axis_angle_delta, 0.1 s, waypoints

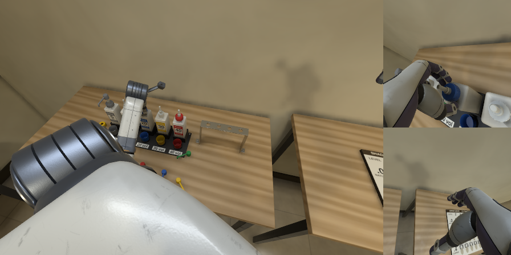R 624 -26 573, 0 0 -100, 100 0 0, 96, tips 15 -12 123, 21 106 124, 4 106 125, -13 107 122, -28 104 102. L 350 620 184, 1 3 -100, -26 -97 -3, 43, tips 15 -18 124, 24 -76 125, 6 -75 125, -10 -41 64, -22 -40 58. Base. Head 44 52. Camera 104 52 773, 44 43 -79, 69 -72 0

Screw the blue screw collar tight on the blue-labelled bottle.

right position: 0.0 0.0 -0.1
left position: 0.1 -0.1 -0.1; rotation: 0.01 0.03 1.00 16.9; gripper: 4.3; thumb: 0.0 0.0 0.0; index: 0.0 0.1 0.0; middle: 0.0 0.0 0.0; ring: 0.0 0.0 0.1; little: 0.1 0.0 0.0
base: 0.0 0.0 0.0
